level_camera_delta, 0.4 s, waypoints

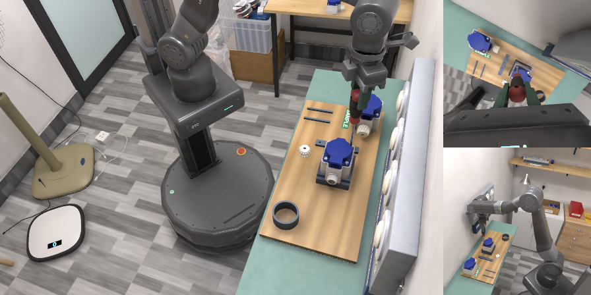R 229 661 654, 0 100 0, 16 0 -99, 31. Base. Camera 1750, -11 77 63, 99 15 0

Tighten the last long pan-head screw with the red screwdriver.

R502502500500600500469 B501500500
